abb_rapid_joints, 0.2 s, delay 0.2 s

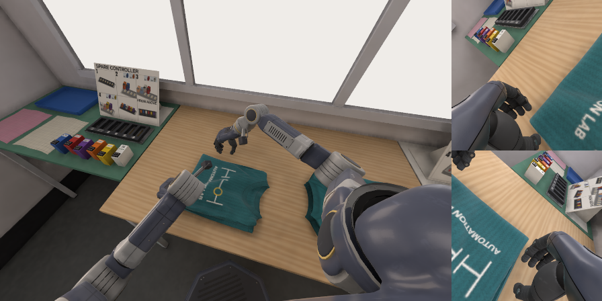R joints 45 60 -74 74 77 -67 -37, 562 -181 893, -2 -3 -100, 55 84 -4, 35, tips 15 22 125, 21 72 126, 4 72 126, -12 73 122, -28 75 109. L joints 8 29 -63 104 -10 -115 83, 415 49 879, -4 -3 -100, -82 -57 5, 39, tips 15 -20 124, 21 -74 125, 4 -74 126, -13 -74 122, -28 -76 109. Torso joints 597. Base. Camera 107 -26 1455, 62 -21 -76, -32 -95 0
T_ROB_R: MoveAbsJ [45.5,60.3,-73.6,74.4,77.2,-67.3,-37.0], vmax, fine, tool0;
T_ROB_R: g_MoveTo 34.9;
T_ROB_R: Set_thumb [14.7,22.0,124.5];
T_ROB_R: Set_index [21.3,72.1,125.7];
T_ROB_R: Set_middle [3.8,71.6,125.8];
T_ROB_R: Set_ring [-12.5,72.6,121.7];
T_ROB_R: Set_little [-28.0,74.6,109.2];
T_ROB_L: MoveAbsJ [7.8,28.9,-62.7,103.5,-9.6,-115.2,83.0], vmax, fine, tool0;
T_ROB_L: g_MoveTo 39.3;
T_ROB_L: Set_thumb [15.1,-19.7,124.3];
T_ROB_L: Set_index [20.9,-73.8,125.4];
T_ROB_L: Set_middle [3.7,-74.2,125.6];
T_ROB_L: Set_ring [-12.9,-74.3,121.8];
T_ROB_L: Set_little [-28.0,-76.3,109.3];
Set_torso [597.3];
Set_base [0.0,0.0,0.0];

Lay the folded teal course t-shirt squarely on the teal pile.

T_ROB_R: MoveAbsJ [34.1,61.5,-73.7,67.7,74.7,-63.2,-32.4], vmax, fine, tool0;
T_ROB_R: g_MoveTo 38.1;
T_ROB_R: Set_thumb [14.7,20.0,124.5];
T_ROB_R: Set_index [21.3,73.8,125.7];
T_ROB_R: Set_middle [3.8,73.3,125.8];
T_ROB_R: Set_ring [-12.5,74.3,121.7];
T_ROB_R: Set_little [-27.0,76.3,109.2];
T_ROB_L: MoveAbsJ [1.4,27.1,-53.4,99.4,-13.7,-115.4,84.2], vmax, fine, tool0;
T_ROB_L: g_MoveTo 39.1;
T_ROB_L: Set_thumb [15.2,-19.4,124.3];
T_ROB_L: Set_index [20.9,-73.8,125.3];
T_ROB_L: Set_middle [3.7,-74.3,125.6];
T_ROB_L: Set_ring [-12.8,-74.4,121.8];
T_ROB_L: Set_little [-27.9,-76.5,109.3];
Set_base [0.1,0.2,0.0];
